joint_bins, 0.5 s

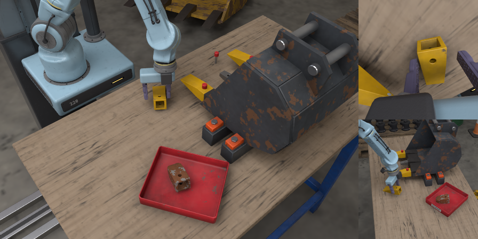R joints -40 27 -14 126 -18 26 66, 442 168 44, 17 -12 -98, -56 -83 0, 59. Torso joints 494. Camera 1068 -290 803, -51 42 -75, 63 77 0

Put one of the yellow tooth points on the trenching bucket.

132 139 128 130 132 112 131 209 128
